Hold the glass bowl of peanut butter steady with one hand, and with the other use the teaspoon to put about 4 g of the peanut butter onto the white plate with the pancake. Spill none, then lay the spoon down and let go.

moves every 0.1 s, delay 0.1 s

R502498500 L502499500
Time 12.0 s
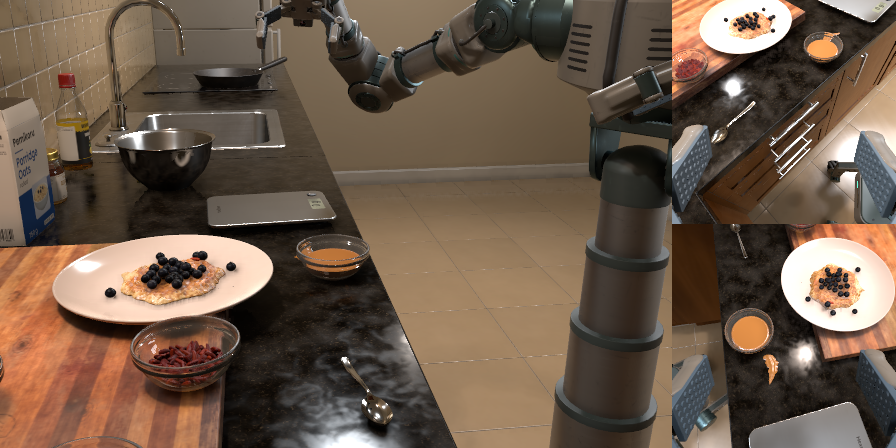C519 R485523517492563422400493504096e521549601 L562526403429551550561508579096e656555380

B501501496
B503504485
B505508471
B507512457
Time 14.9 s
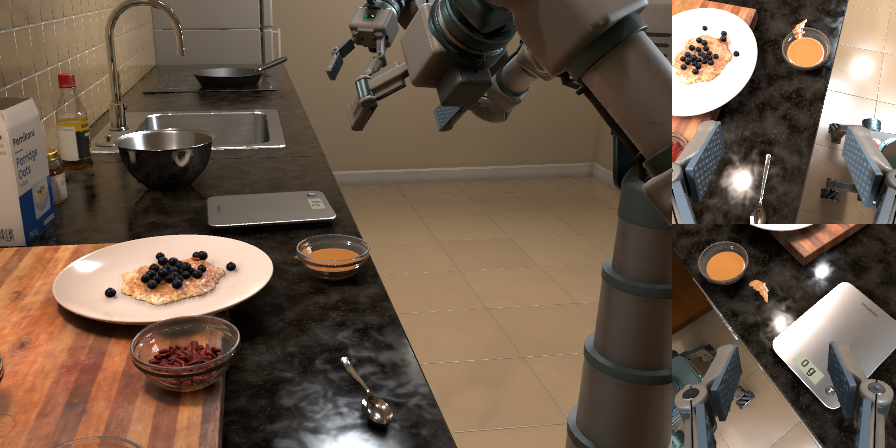C519 R507537553461565435413497549062e583557608 L516531417467566567592509537082e584549352

R495532475502496495491 L497515494482501493494
R493523467503497495500 L496515495482500494500e484480501
R491516460502497495497 L496515495483500494495e487474498
R490510455502496495500 L497515494483500493500e488472498
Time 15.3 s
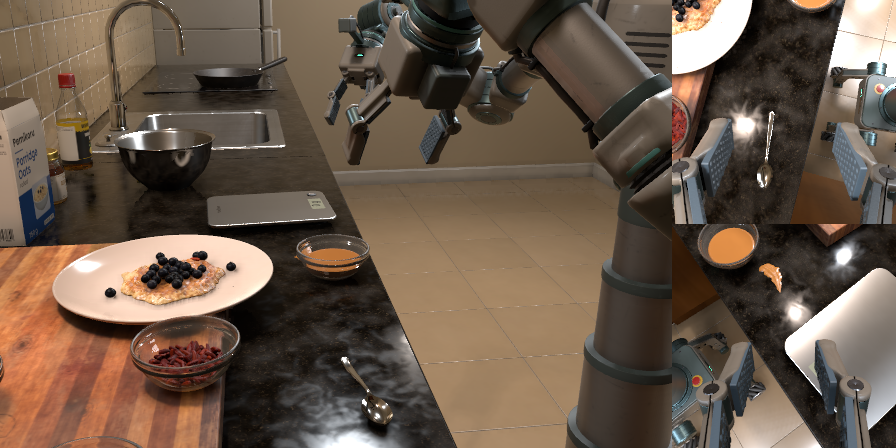C519 R504555542471571436410503544044e581556608 L514540415476586545594508534070e576541352

R489507453502496496496 L497515494483500493494e486471501
R489506454502497496500e454496484 L496516494483500494500e486474503
R488506453501497495496e453515470 L496516495483500494494e485476506
R488506452501496495500e453522460 L496516496483500494500e483476509
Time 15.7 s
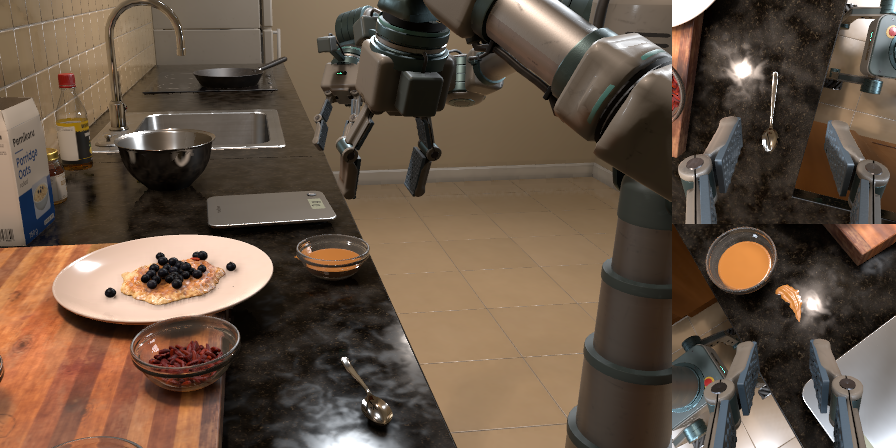C519 R498561522480575437408509539037e563549607 L512547413486597520595507532059e571529352

R488506451502496495496 L496516495483501494495e482477511
R489506451502497496500 L497516495483501493500e482479513
R489506453502497496500 L497516495483500494494e481478515
R490510459502497497500 L497516496483500494500e481478517
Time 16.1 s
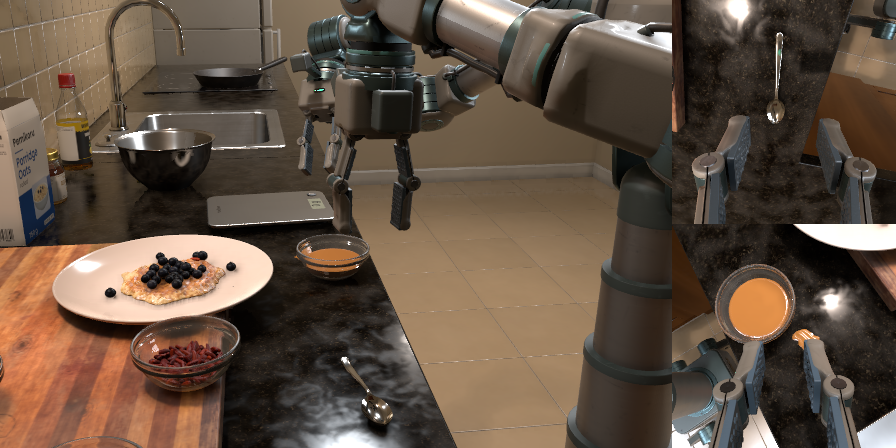C519 R493564503490578438407515534028e545558588 L509555412496600497595505529048e563519357

R492515466501498497500 L497516496483500494494e480479520
R494519477 L496515496483500494500e480479523
R497524486500500500497 L497517496483500493495e478484528
R499518492500500501497 L496517497483501494500e479486529
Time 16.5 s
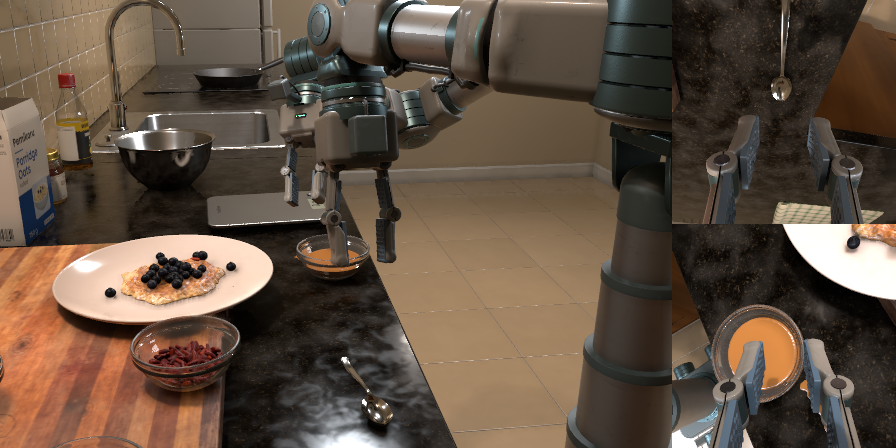C519 R489573485497580440407519530028e537563574 L507564409507595468596502528035e555509365

R500512496 L497520497485501495500e481493528
R500503499 L497523498489500496500e483496527
R501501499 L499529498492500497500e486499524
L499530498e489502519
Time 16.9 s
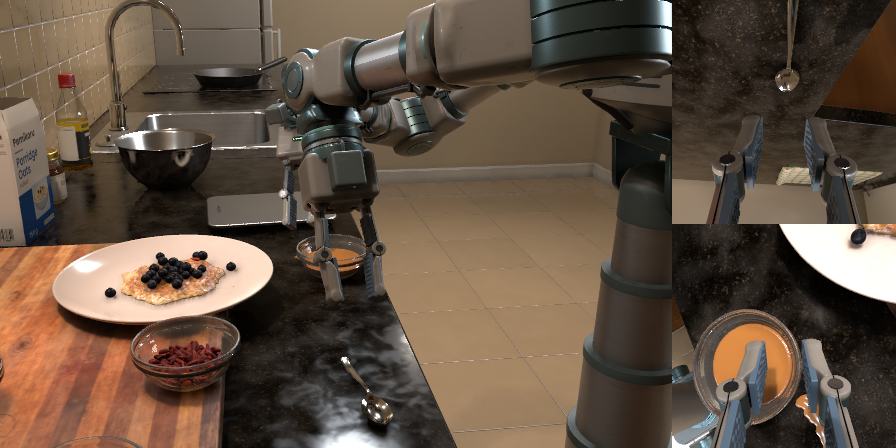C519 R488579483497580440407519530025e538565573 L505574408515584448596500527030e547505377

L501531499499501500497e493511511
L502525500e495514507
L502515500e497511503
L501506499
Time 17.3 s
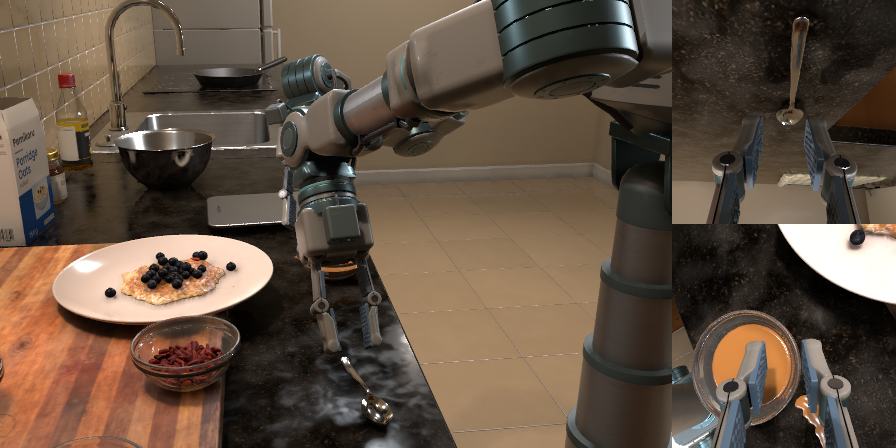C519 R488579483496580440407519530025e538565573 L505587408516582444596499527030e543508383

L501501499500500501497
hold
hold
hold
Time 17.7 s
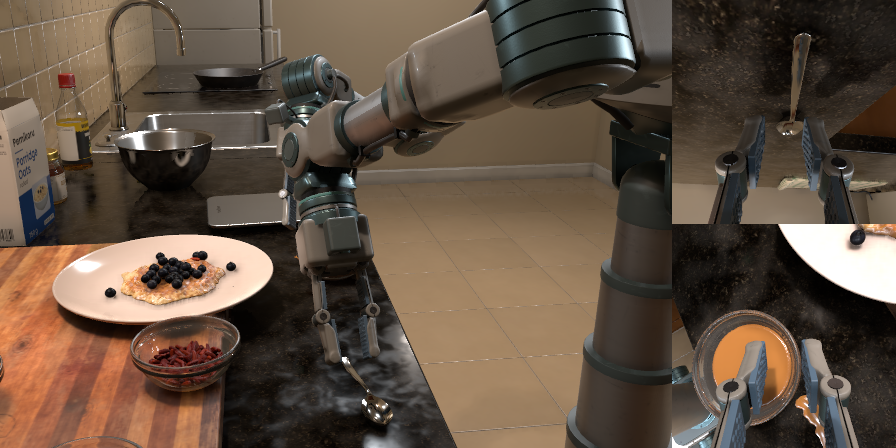C519 R488579483496580440407519530025e538565573 L505590408515582444596500527027e543509383

hold
hold
R502498500
R502497499 L502497499
R502497499
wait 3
L502500501
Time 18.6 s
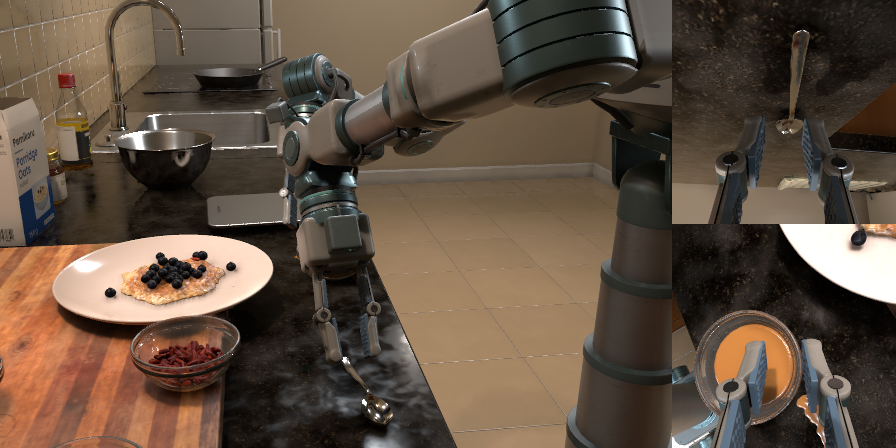C519 R488578483496580440407519530025e538565573 L505589408515582444596500527027e543509383

L503502502
L503503502
L502503502500500500497
L502503502
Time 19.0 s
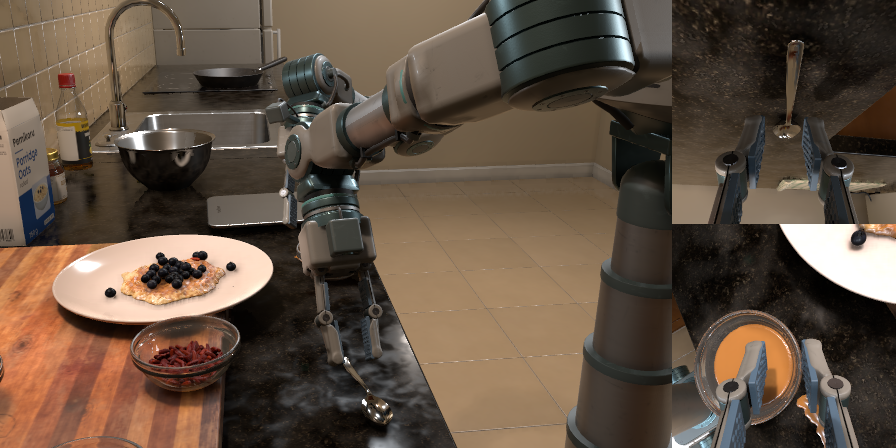C519 R488578483496580440407519530025e538565573 L505590409515582444596500527027e543510383

L502504502
L502503502
L502503502
L502503502
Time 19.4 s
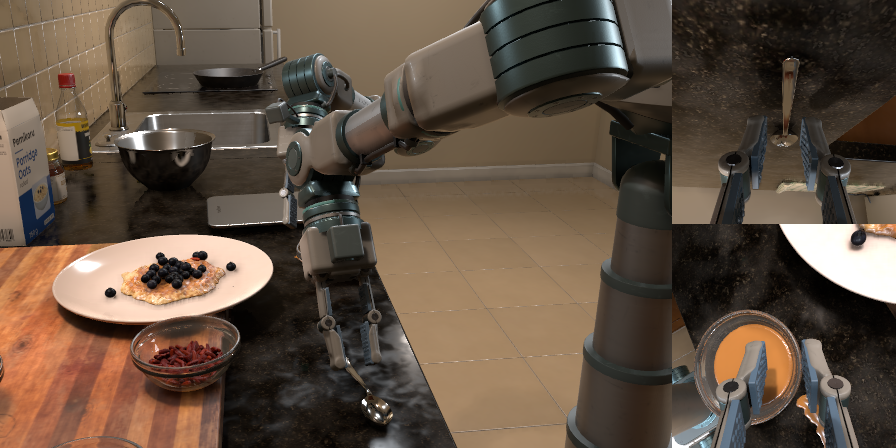C519 R488578483496580440407519530025e538565573 L506592410516582444596500527024e542511384

L502503502
L502503501500500500497
L502504500
L502504500
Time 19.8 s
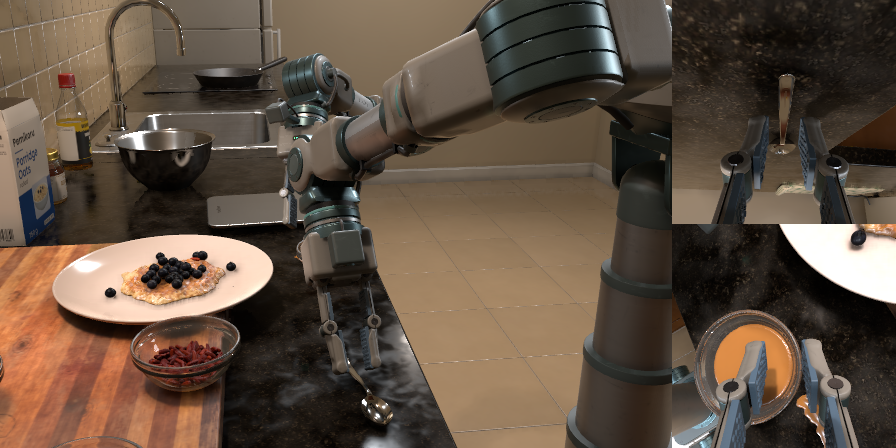C519 R488578483496580440407519530025e538565573 L506595411516582444596500527021e542512385

L502504499
L501503499
L501503499
L501499499
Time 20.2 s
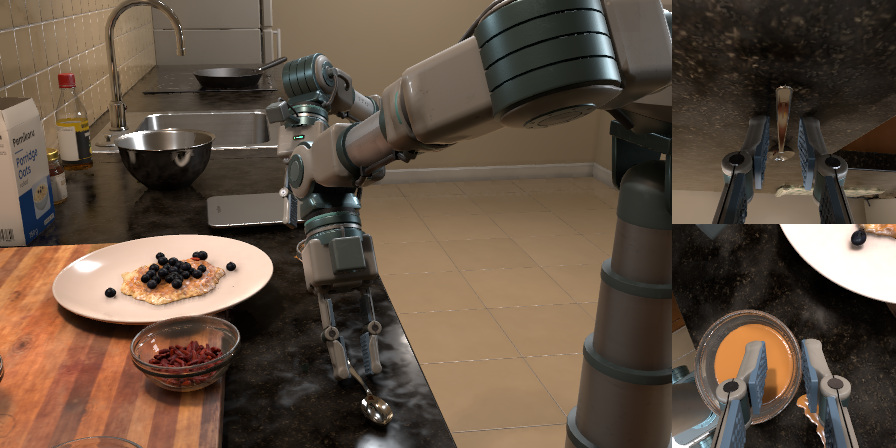C519 R488578483496580440407519530025e538565573 L506596411516581444596500527021e542514386

hold
hold
hold
hold
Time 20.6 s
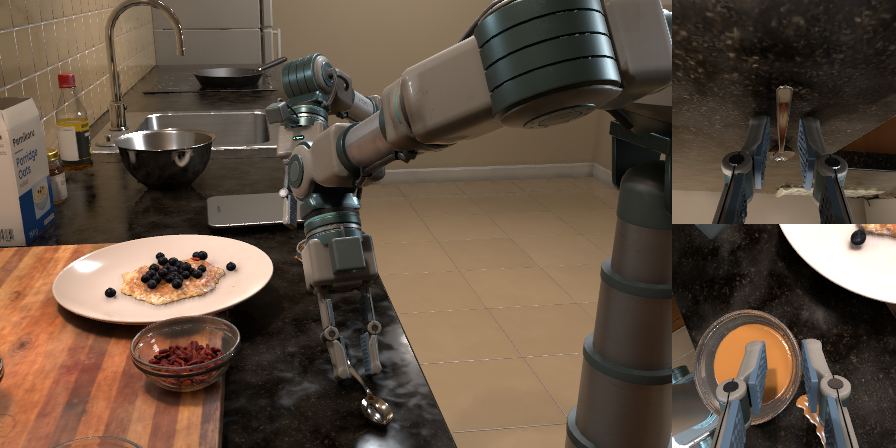C519 R488578483496580440407519530025e538565573 L506596411516581444596500527021e542514386

hold
L501499500501500500479
hold
hold
L501499499
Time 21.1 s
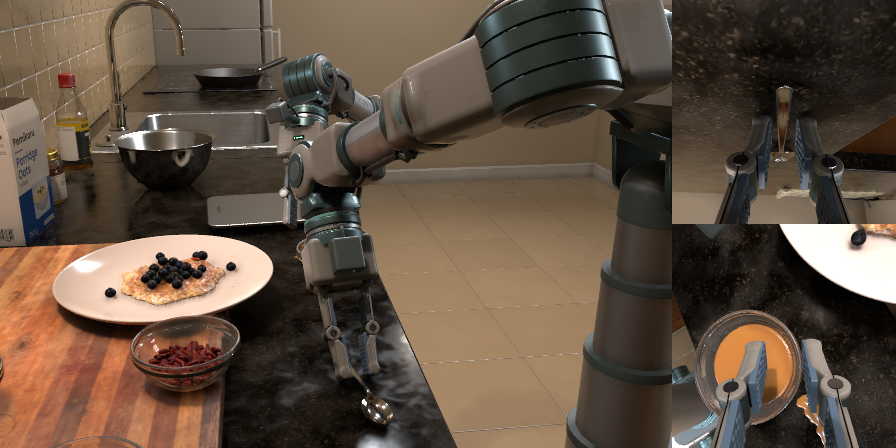C519 R488578483496580440407519530025e538565573 L506596411516582445596500527010e542514385

hold
hold
hold
hold
R501501500 L500495500500497501500
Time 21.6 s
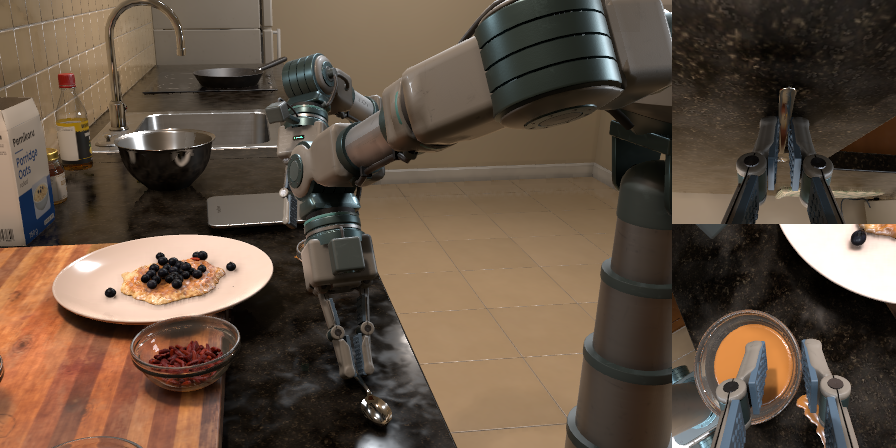C519 R488578483496580440407519530025e538565573 L506596411516582445596500527006e542514385

R501503500 L498489501501494501500
R501507501 L494481502502489501500
R500510502 L492476503502485501500
R500511501 L491475504502483502500
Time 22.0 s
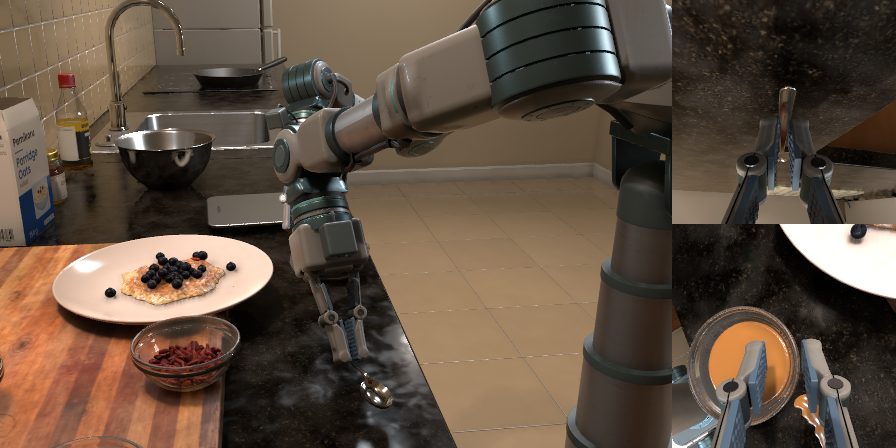C519 R488581484496580440407519530025e538565573 L504591412521583449592500539006e542512386

R500510499 L491477505502482503500
R501508498 L491481506501482504500
R501506498 L491485508501482504500
R501504498 L492490510500482505500
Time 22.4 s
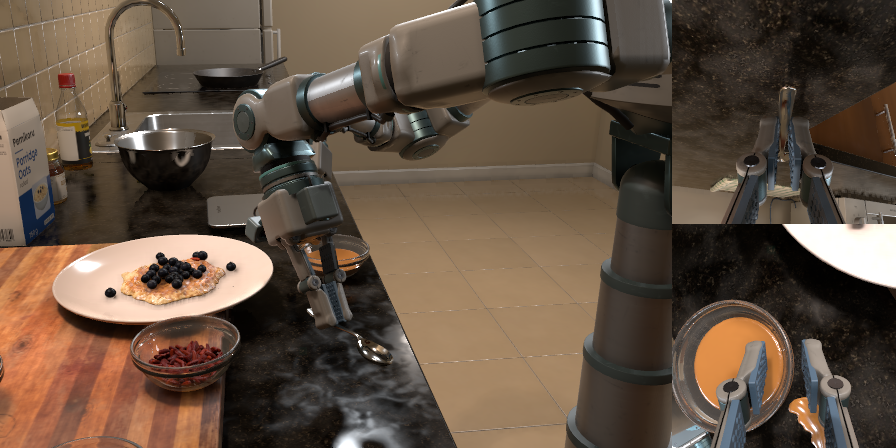C519 R487586484496580440407519530025e540567573 L499582414531585458578503563006e541510388

R501502498500500500485 L492494510499483506500
L492495510499483506500
R501498499500500500478 L493494510500482506500
L494494510500483506500
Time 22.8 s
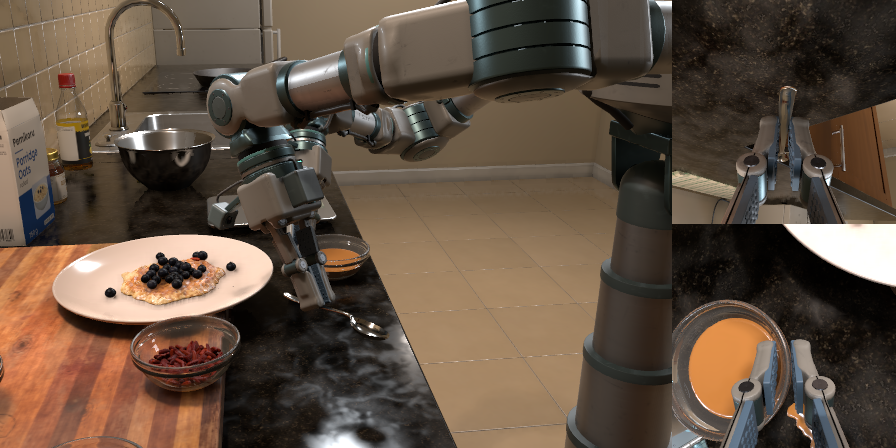C519 R487587483497580440407519530008e540567573 L494579419534588466557509582006e539510392

L495495509500483506500
L496495509499482506500
L496494509499482506500
L496494509500483506500
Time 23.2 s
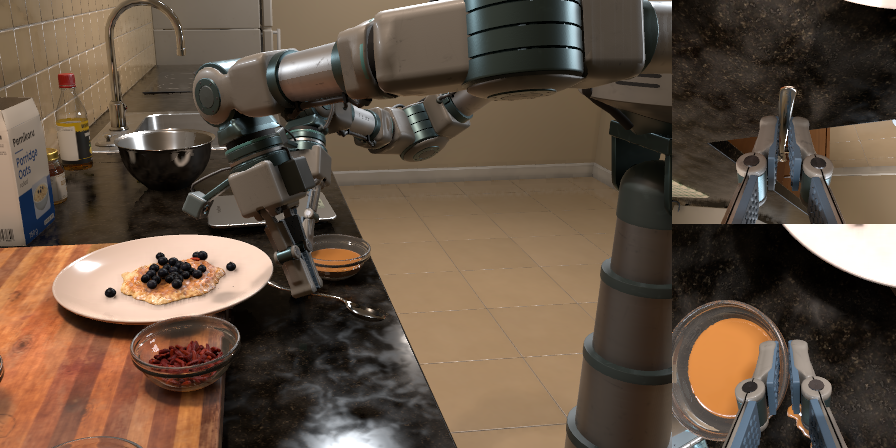C519 R487587483497580440407519530006e540567573 L492578424535590475532514594006e539510394

L497494509500483506500
L499494508499482506500
L499493508499482506500
L500494509500483506500
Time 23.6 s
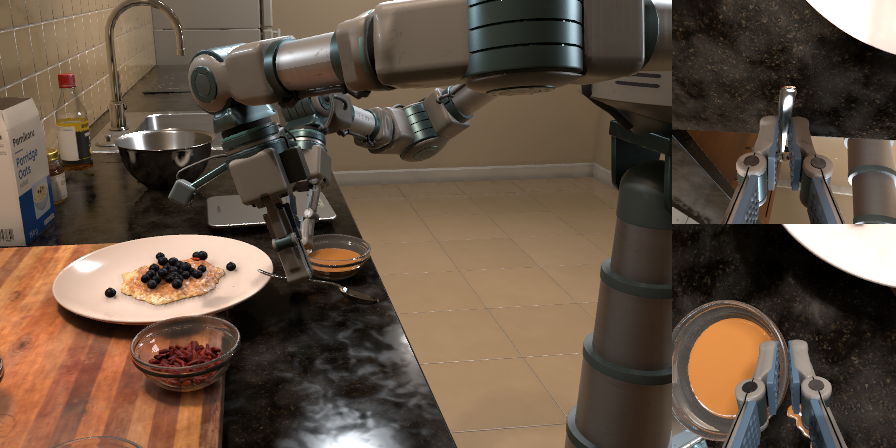C519 R487587483497580440407519530006e540567573 L490575428532593483504516599006e539509394

L500494509500483506500
L501494508500482506500
L502494508500482506500
L503494509499482506500
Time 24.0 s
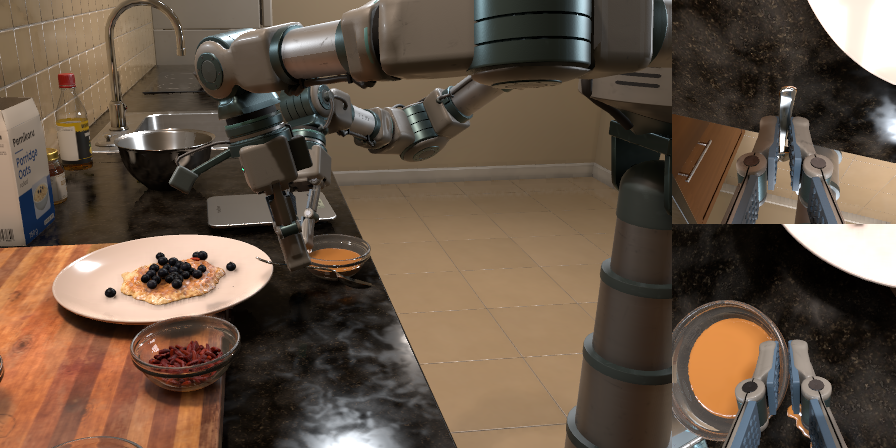C519 R487587483497580440407519530006e540567573 L489573432527596491476516596006e539508392

L503494509499482506500
L504494510500483506500e502492497
L505494510500483506500e502494496
L505494511500482505500e502495497
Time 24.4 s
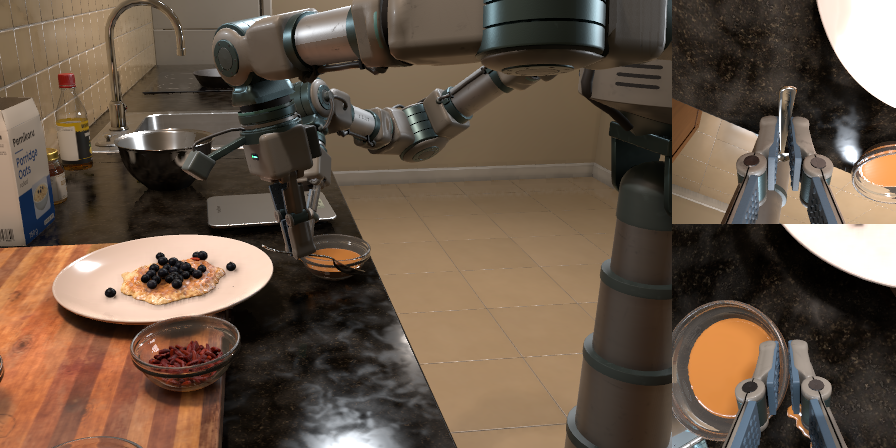C519 R487587483497580440407519530006e540568573 L490571437520598497450513585006e541504389

L506494511500482505500e502495497
L507496511499482506500
L506495512499482506500
L507495513500482506500
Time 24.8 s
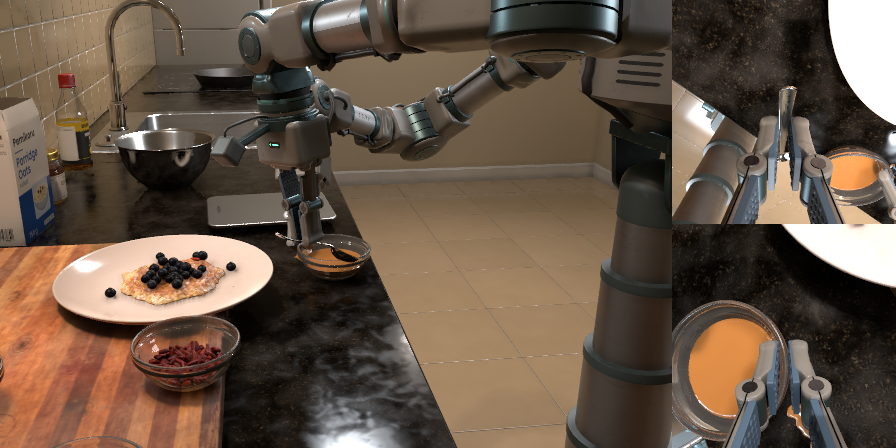C519 R487587483497580440407519530006e540567573 L492569442512599500427509568006e542502387

L508495514500483506500
L508496514499483505500
L508498515498482505500
L507500516497482505500
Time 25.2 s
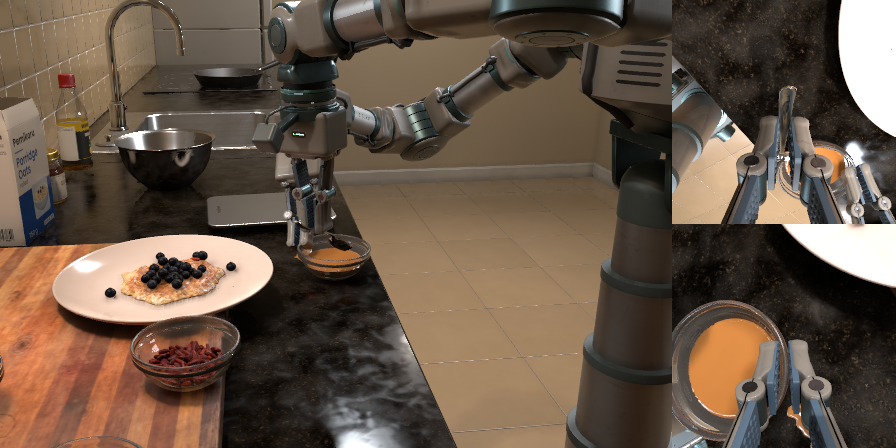C519 R487587483497580440407519530006e540567573 L495568449504600501411503546006e543498387

L508502517496483504500
L507504517495483503500
L507505518494483502500
L506507517494485502500
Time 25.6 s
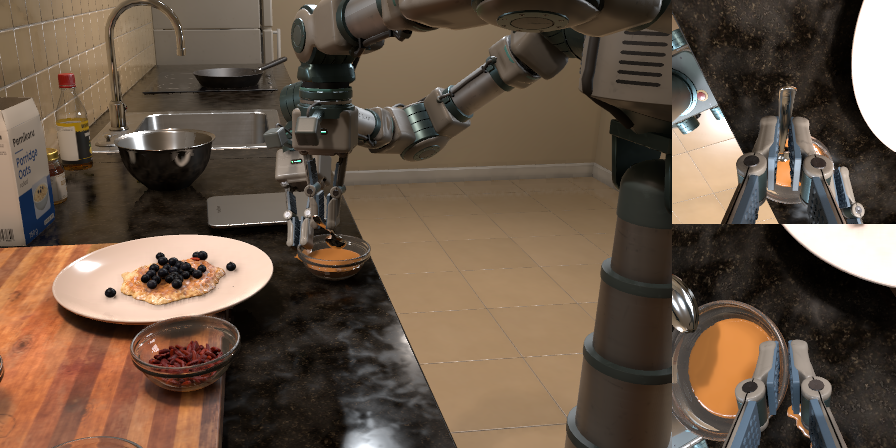C519 R487587483497580440407519530006e540567573 L498570457499600494402500520006e541496393

L505510514495489502500
L503512508497493501500
L502512504498497500500
L502509501499499500500
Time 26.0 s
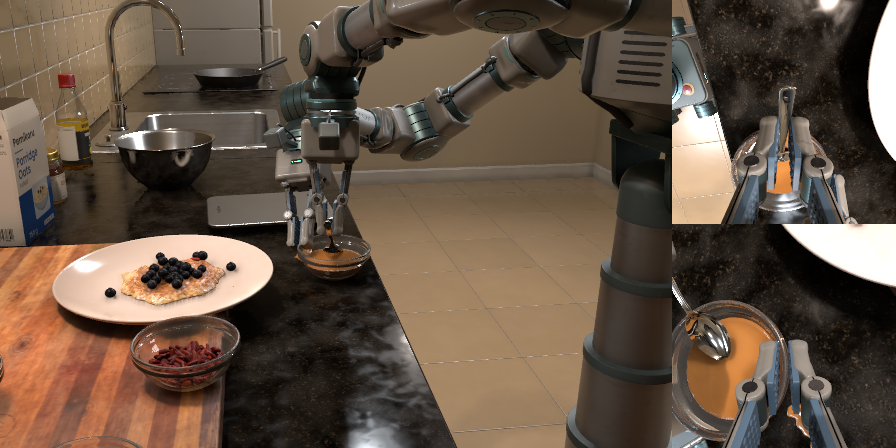C519 R487587483497579439407519530006e540567573 L499575462499599487400500505006e538497402

L502506500
hold
hold
hold
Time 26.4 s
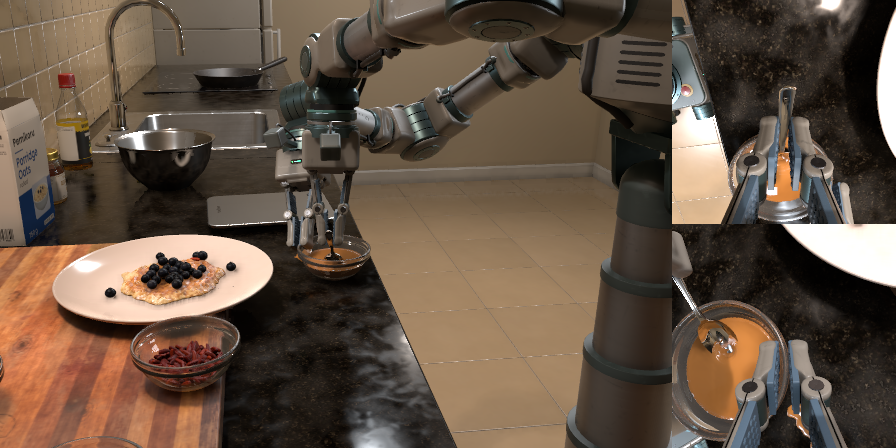C519 R487587483497580440407519530006e540567573 L499578463499599486400500505006e537499404

hold
hold
L501500502501500500500
L500501504503500500500
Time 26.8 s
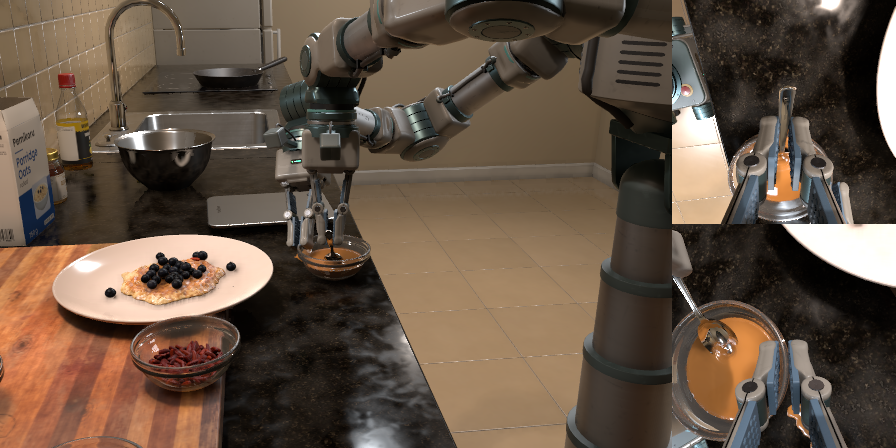C519 R487587483497580440407519530006e540567573 L499578463499599487400500505006e537499403

L500503505507500500500
L501504505510500500500
L502506505511500500500
L502506504511500500500
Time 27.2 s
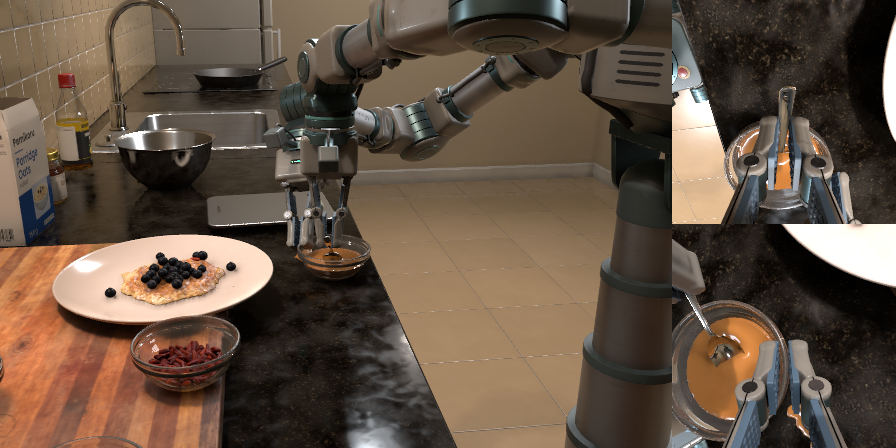C519 R487587483497580439407519530006e540567573 L499580466499600497400500505006e537501401

L502504502513501499500
L501503499515501499500
L501502496517500499500
L502501494518500499500
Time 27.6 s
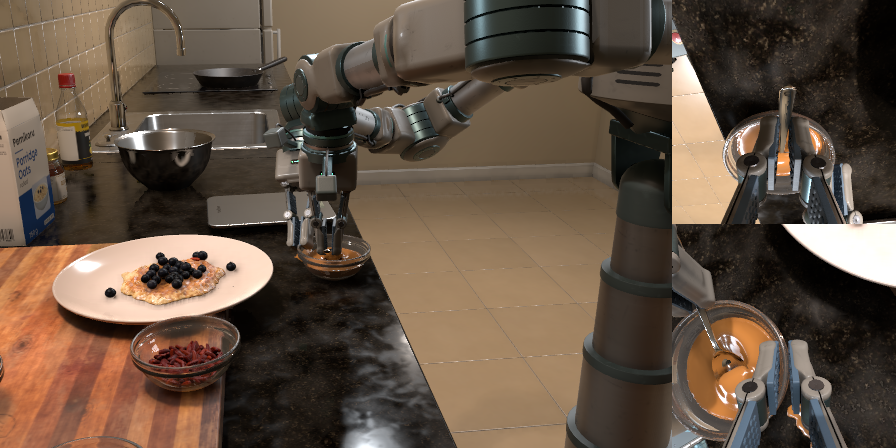C519 R487587483497580439407519530006e540567573 L499583466501598518400500505006e539507392

L502500493519500499500
L502499494518500499500
L502497495517500499500
L501494496515500500500
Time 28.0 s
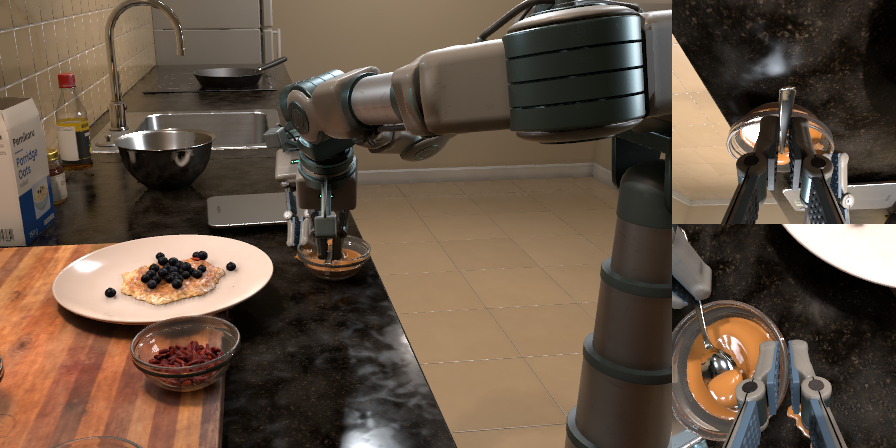C519 R487587483497580440407519530006e540567573 L499583464502590544400500505006e545516379

L501494497511500500500
L501495498508500500500
hold
L502498499
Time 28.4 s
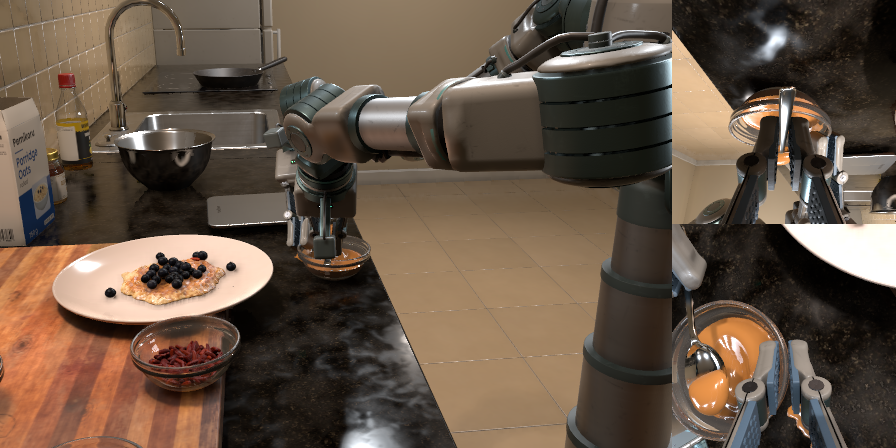C519 R487587483497580440407519530006e540567573 L499581463502582557400499505006e550522373

hold
hold
hold
hold
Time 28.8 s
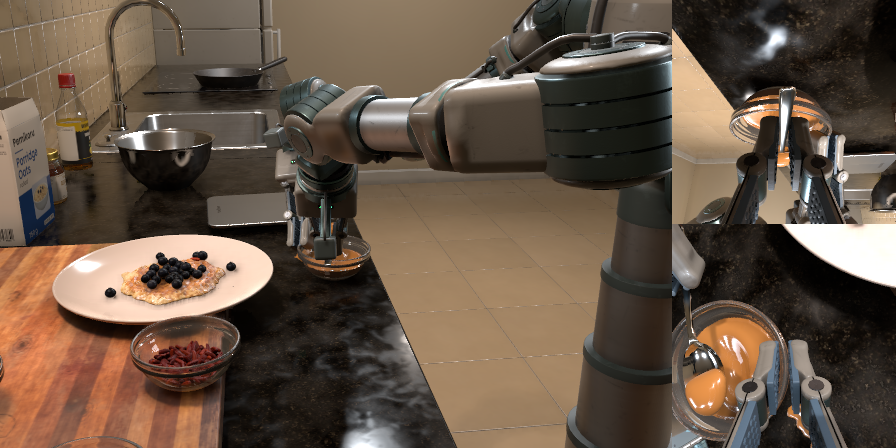C519 R487587483497580439407519530006e540567573 L499581463502582557400499505006e550522372

hold
hold
L501500500497500500500
L501501501494500500500
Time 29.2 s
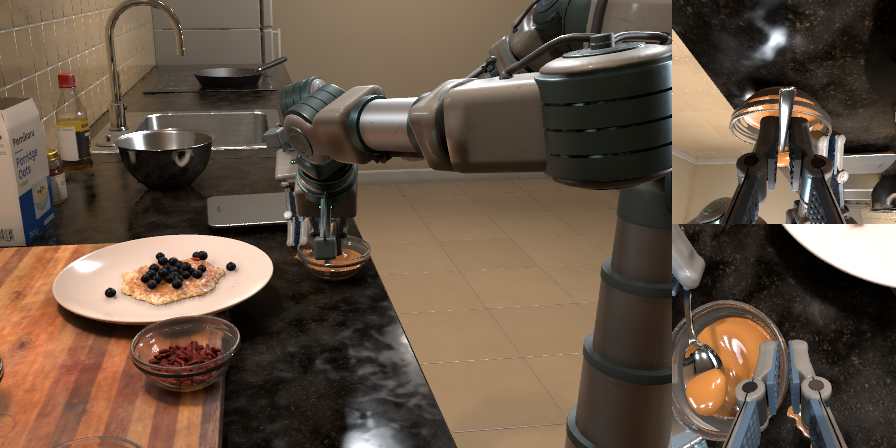C519 R487587483497580440407519530006e540567573 L499581463502582557400499505006e550522372

L502502503489500500500
L502502504485500501500e485480522
L501501505483500501500e485477525
L501500505482500501500
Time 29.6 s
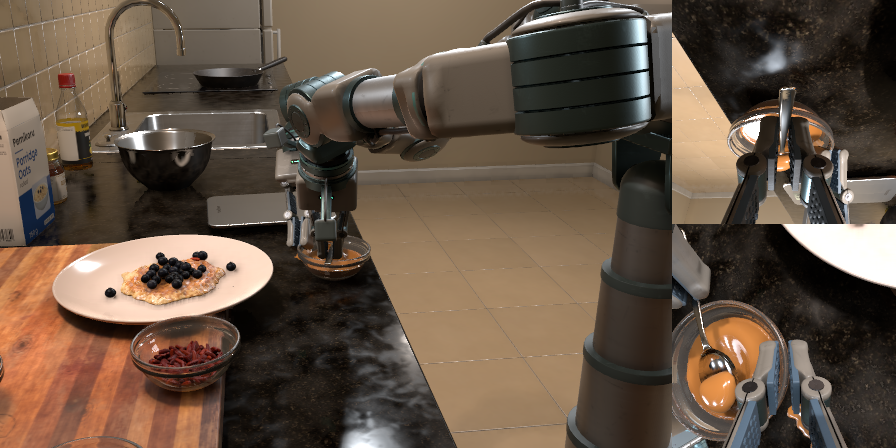C519 R487587483497580440407519530006e540567573 L499583464502591541400500505006e546516378

L501497506482500501500
L502495506483500501500
L502495504485500501500
L502496502488500501500
